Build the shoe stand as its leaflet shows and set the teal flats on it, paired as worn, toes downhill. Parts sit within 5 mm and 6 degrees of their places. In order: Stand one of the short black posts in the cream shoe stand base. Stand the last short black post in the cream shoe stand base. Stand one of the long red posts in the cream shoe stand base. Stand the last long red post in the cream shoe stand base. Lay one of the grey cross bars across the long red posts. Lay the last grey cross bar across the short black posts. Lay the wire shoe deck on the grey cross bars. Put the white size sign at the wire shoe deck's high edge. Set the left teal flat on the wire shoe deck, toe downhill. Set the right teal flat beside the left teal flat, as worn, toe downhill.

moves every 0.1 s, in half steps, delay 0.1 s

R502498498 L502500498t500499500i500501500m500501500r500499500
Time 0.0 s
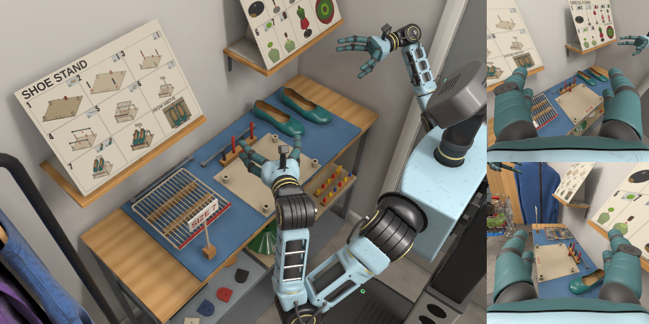C549 R583721549410509457456483588112t519434631i519566631m481566631r481434631e659765519 L512696426482517597598506518112t519566631i519434631m481434631r481566631e528761355

R500502498 L500502500t500488500i500512500m500512500r500488500
R499506496500502498500 L498504502t500488500i500512500m500512500r500488500
R493524493498510491500 L490518510496498499500t500489500i500511500m500511500r500489500
R486544489497522483500 L480534521492496497500t500489500i500511500m500511500r500489500
R478566486493536472500 L471560537485492493500t500489500i500511500m500511500r500489500
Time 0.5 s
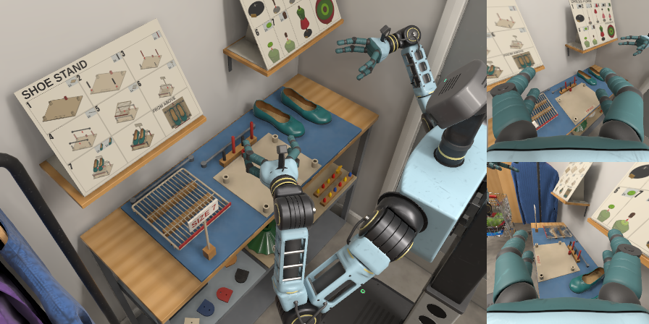C549 R582723549409511460459484590112t519434631i519566631m481566631r481434631e659765519 L511698428481519596598506518090t519553631i519446631m481446631r481554631e528761355

R473580483491550460500 L465580548477490490500t500489500i500511500m500511500r500489500
R471588480491558451500e554520459 L467598559472486487500t500489500i500511500m500511500r500489500
R471588478489564449500 L472608564466484486500t500489500i500511500m500511500r500489500
R469586478489564449500 L480614565462482485500t500489500i500511500m500511500r500489500e489478484
R469584480489564449500 L484618566461480483500t500488500i500512500m500512500r500488500e477470494
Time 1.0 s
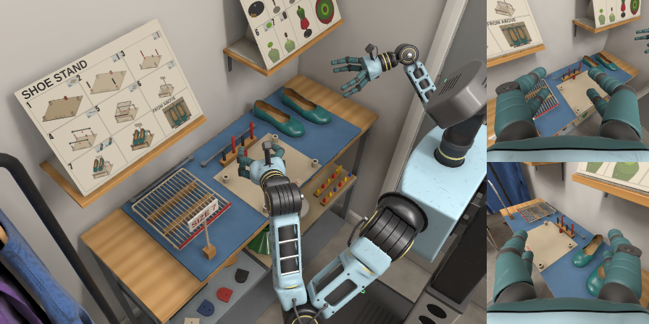C549 R576741546408538494493499600112t519434631i519566631m481566631r481434631e669770511 L504717439476537590597501525056t519535631i519463632m481463632r481537632e530762352

R469582482491562451500 L488618567461480483500t500488500i500512500m500512500r500488500e468470508
R470582484492558456500e481488525 L490618567461480483500t500489499i500513499m500513499r500487499e465474526
R474572487492548464500e468494520 L490618565462482485500t500494499i500506499m500506499r500494499e468484543
R480560488495536473500 L490618565464484485500t500497500i500506500m500506500r500494500e475498558
R485544491497524481500 L488620563468486486500t500497499i500505499m500505499r500495499e484510566
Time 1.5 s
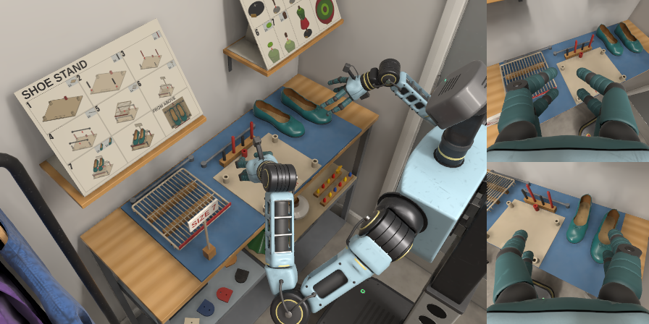C549 R570759543429566524534501594112t519434631i519566631m481566631r481434631e669768513 L501742453471563572592499538026t519520631i519477631m481477631r481523631e524756354

R493528495498514489500 L488620565472488489500t500489496i500517494m500517494r500483494e492520568
R496514497 L488620563479490492500t500495499i500507498m500507498r500493498e503526560
L486620563t500492497i500514495m500514495r500486495e514530547
L484620562494498499500t500506502i500493503m500493503r500507503e521534539
L481620560
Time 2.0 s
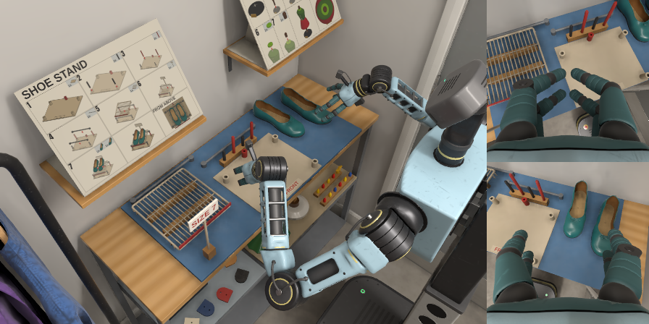C549 R568764543436571529542500591112t519434631i519566631m481566631r481434631e666768514 L498768467472576558589499545003t519511628i519491627m481491627r481509627e523760367

L479614557t500507503
L480604551
L484586542502500502500
L488566532
L492544521
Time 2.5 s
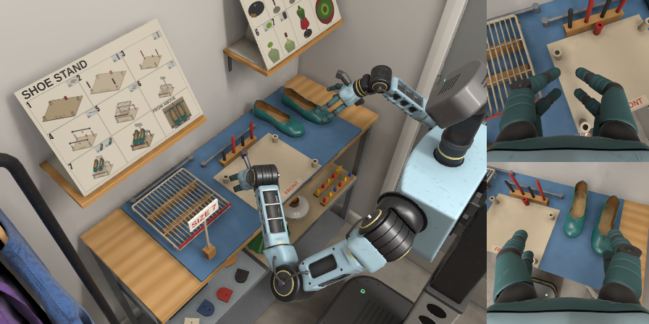C549 R568764543436571529542500591112t519434631i519566631m481566631r481434631e666768514 L494790478472577558590500545020t519518631i519482631m481482631r481518631e527766374

L494526513
L497512506
hold
hold
hold
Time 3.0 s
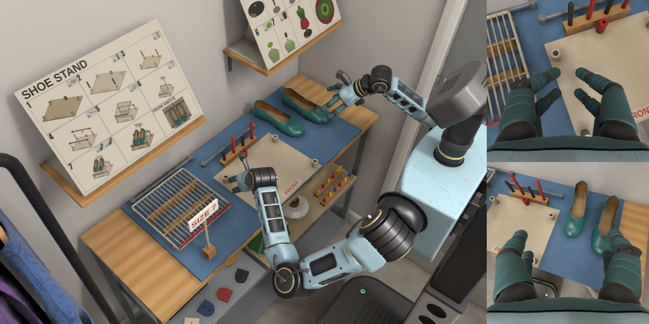C549 R568764543436571529541500591112t519434631i519566631m481566631r481434631e666768514 L493795481471576558589500545020t519518631i519482631m481482631r481518631e529767376

hold
hold
R503498496
L503498496
hold
hold
L500498498
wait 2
B501500500
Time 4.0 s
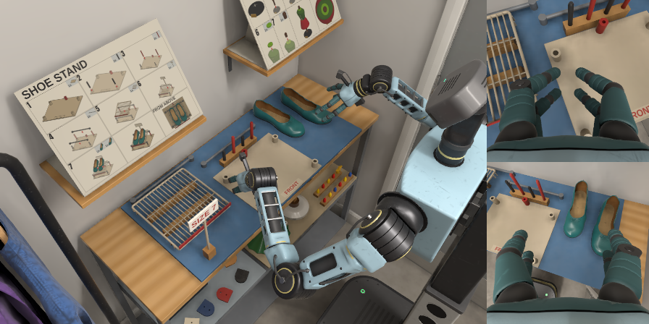C549 R568764543436571529541500591112t519434631i519566631m481566631r481434631e666768514 L493795481471576558589500545020t519518631i519482631m481482631r481518631e529767376

B509499497
B522496493
B535494489
B542493487
B544493487
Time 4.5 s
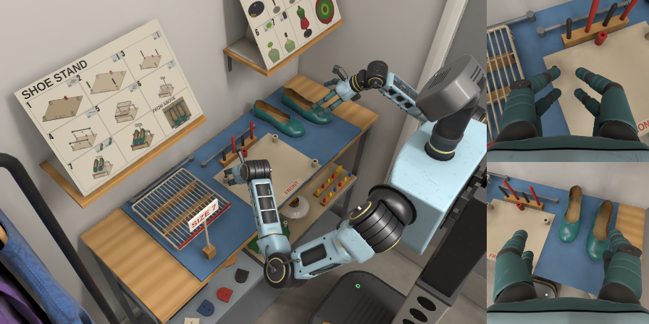C549 R565764551436570531544500590112t519434631i519566631m481566631r481434631e662768520 L488794491472576559590500543020t519518631i519482631m481482631r481518631e523767384

B539493488
B529495491
B515498495
R508494489
hold
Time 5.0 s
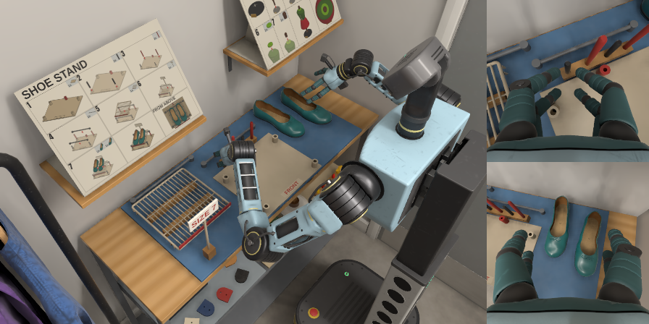C549 R558765566437571533546500589112t519434631i519566631m481566631r481434631e655768532 L480795509474576559592500540020t519518631i519482631m481482631r481518631e510767401

hold
hold
hold
hold
hold
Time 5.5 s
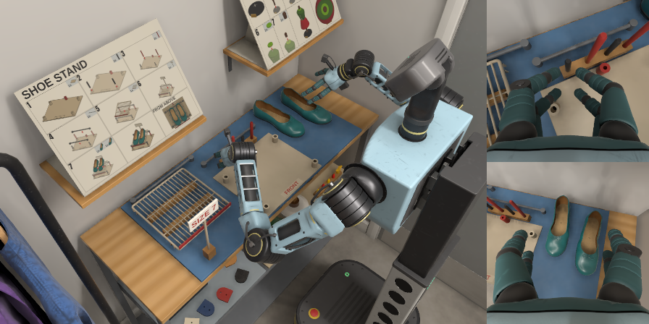C549 R559765565437571533546500589112t519434631i519566631m481566631r481434631e655768531 L480795508475576560592500540020t519518631i519482631m481482631r481518631e510767401

hold
hold
hold
L500496498
L500492498498500498500
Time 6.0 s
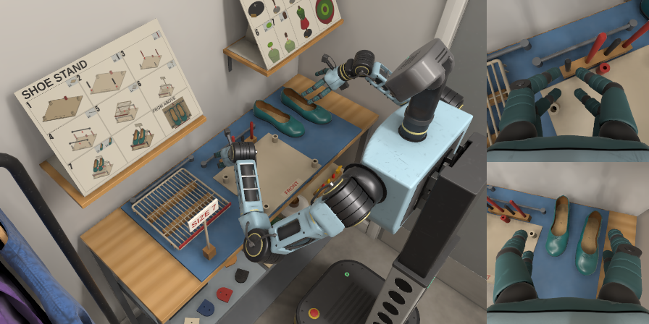C549 R559764565437571533546500589112t519434631i519566631m481566631r481434631e655768531 L480795508474576560592500540020t519518631i519482631m481482631r481518631e510767401

L501482496493500495500
L501476494485500491500
L501476494479500490500
L503482496477500492500
L500496502481500494500
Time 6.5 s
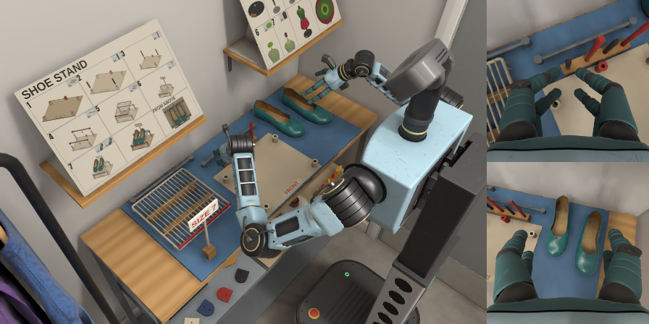C549 R559764565437571533546500589112t519434631i519566631m481566631r481434631e655768531 L480791507478582553592499540020t519518631i519482631m481482631r481518631e508765404

L499508508487500495500
L497514508
L499510506
L500506502
hold
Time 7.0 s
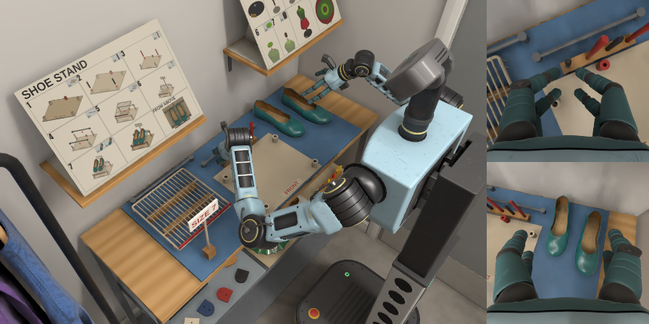C549 R559764565437571533546500589112t519434631i519566631m481566631r481434631e655768531 L480793508480586547592499540020t519518631i519482631m481482631r481518631e507763410

hold
hold
L500504500
L497508504
L494522511500500502500
L493532517
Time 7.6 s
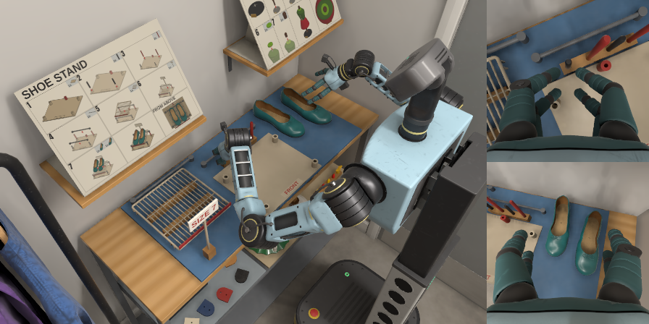C549 R559764565437571533546500589112t519434631i519566631m481566631r481434631e655768531 L479794509480586547592500540020t519518631i519482631m481482631r481518631e507763410

L490538521
L490536519
L494526513500500500500
L499518508
hold
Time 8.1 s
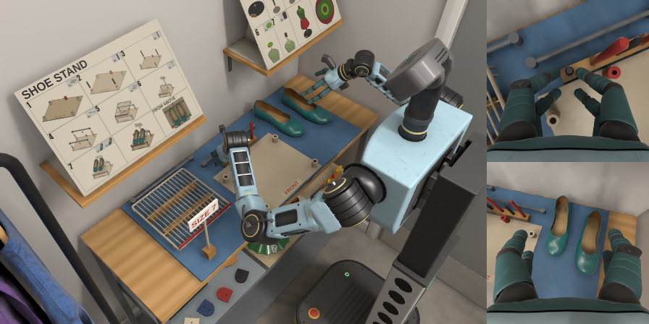C549 R559764565437571533546500589112t519434631i519566631m481566631r481434631e655768531 L477801513480586546592500540020t519518631i519482631m481482631r481518631e508764414

hold
hold
Lt500494500i500505500m500505500r500495500
L500498498
Lt500494500i500505500m500505500r500495500
Lt500494500i500505500m500505500r500495500
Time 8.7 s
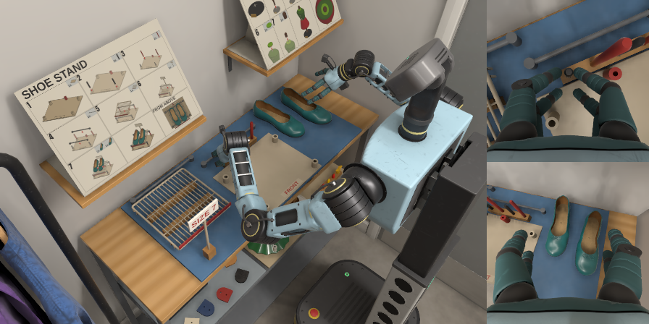C549 R559764565437571533546500589112t519434631i519566631m481566631r481434631e655768531 L477802513480586546592500540013t519514631i519485631m481485631r481515631e508764414

Lt500494500i500505500m500505500r500495500
Lt500500499i500500499m500505500r500495500
Li500500499m500505500r500495500
Lm500505500r500495500
Lt500498499i500502499m500501499r500499499
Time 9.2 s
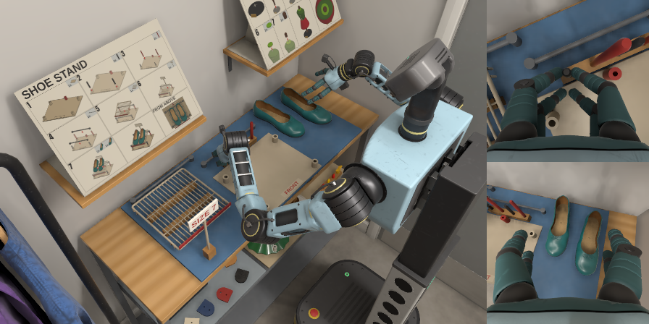C549 R559764565437571533546500589112t519434631i519566631m481566631r481434631e655768531 L477802513480586546592500540010t519512631i519485631m481492631r481508631e508764414

Lt500494498i500507497m500505497r500495497
Lt500491497i500512496m500509495r500491495
Lt500491497i500514495m500511495r500489495
hold
L500494498
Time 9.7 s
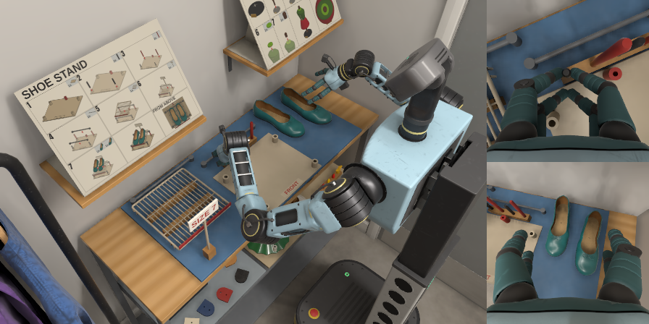C549 R559764565437571533546500589112t519434631i519566631m481566631r481434631e655768531 L477802513480586546592500540007t519510631i519487631m481494630r481506630e508764414

L500486498
L500466498r500490495
L503446496500502500500
L506432487500506500500e488488498
L515424474500514500500
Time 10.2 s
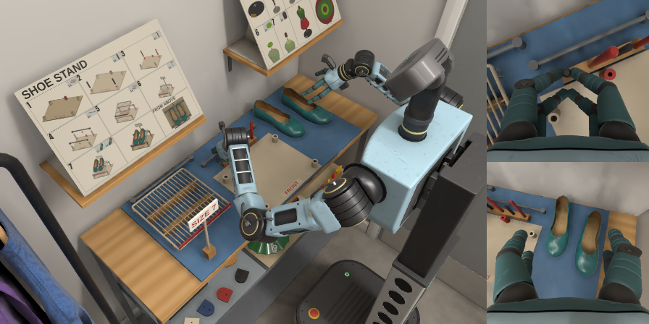C549 R559764565437571533546500589112t519434631i519566631m481566631r481434631e655768531 L478796513480586546592500539007t519510631i519487631m481494630r481506630e507763414

L528420450498524498500
L540418426498532498500
L552428408499540496500
L558442397497546495500e488488412
L563460392497550495500e495490406
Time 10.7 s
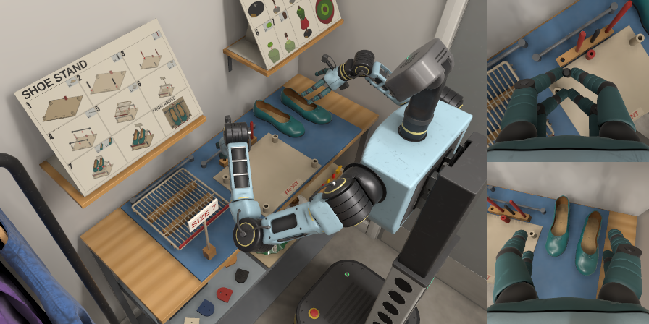C549 R559764565437571533546500589112t519434631i519566631m481566631r481434631e655768531 L485780501490587549598499521007t519510631i519487631m481494630r481506630e503760405

L563476390499550496500e503488399
L566494388498550498500e510484390
L567508388500550498500
L570526387500550500500
L569540391500548502500
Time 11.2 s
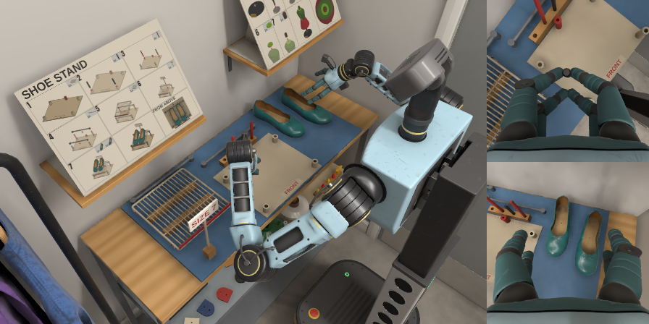C549 R559764565437571533546500589112t519434631i519566631m481566631r481434631e655768531 L498777478508587549599499486007t519510631i519487631m481494630r481506630e504757383

L563550402500542502500
L556556417500534502500e535454409
L542556441500524500500e528466438
L525548462500516500500e521484465
L514536480
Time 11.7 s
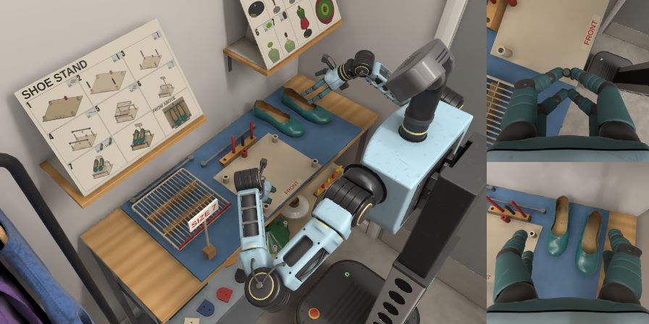C549 R559764565437571533546500589112t519434631i519566631m481566631r481434631e655768531 L509788460519587546592501461007t519510631i519487631m481494630r481506630e511748360

L506522491
L503512496498502500500
hold
hold
hold
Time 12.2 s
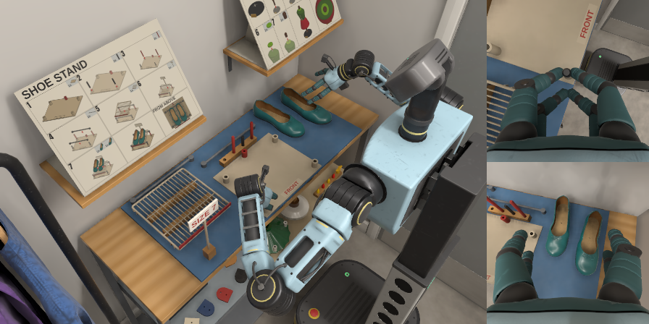C549 R559764565437571533546500589112t519434631i519566631m481566631r481434631e655768531 L510792459521587545591500458007t519510631i519487631m481494630r481506630e512747358

hold
L504500499502500502500
L506502499503500505500
L506504499505500505500
L507506497505500507500
L507508497
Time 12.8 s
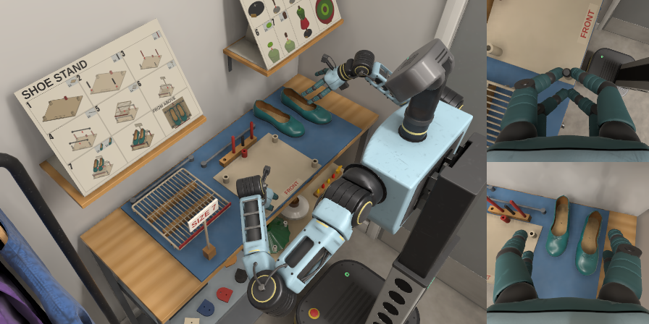C549 R559764565437571533546500589112t519434631i519566631m481566631r481434631e655768531 L511792459519587546591503458007t519510631i519487631m481494630r481506630e513747358

L504510499
L502510498
L500512500
L500512498
L502512498
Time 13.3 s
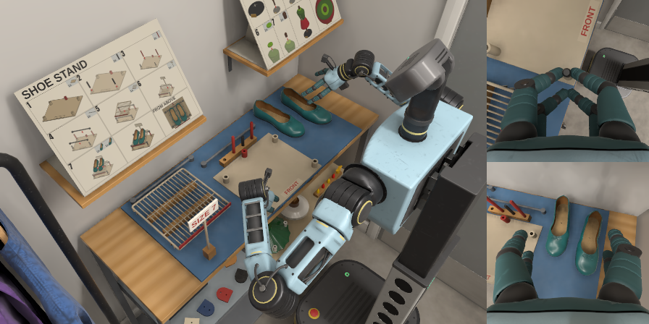C549 R559764565437571533546500589112t519434631i519566631m481566631r481434631e655768531 L511795459517586547591505458007t519510631i519487631m481494630r481506630e514747357

L502512498
L502512498
L502512498
L502512498
L500512498
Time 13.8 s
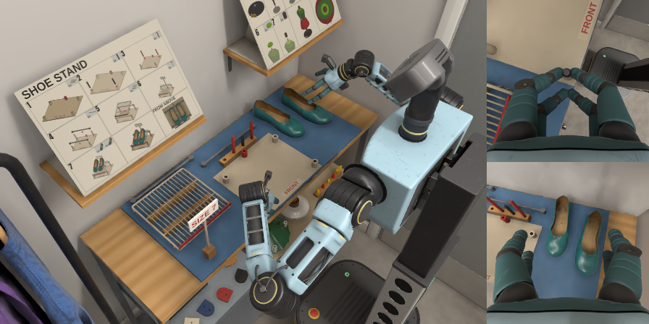C549 R559764565437571533546500589112t519434631i519566631m481566631r481434631e655768531 L511798459517586547591505458007t519510631i519487631m481494630r481506630e514748357

L500512498
L500512500
L502510500
L502508500
L502508498
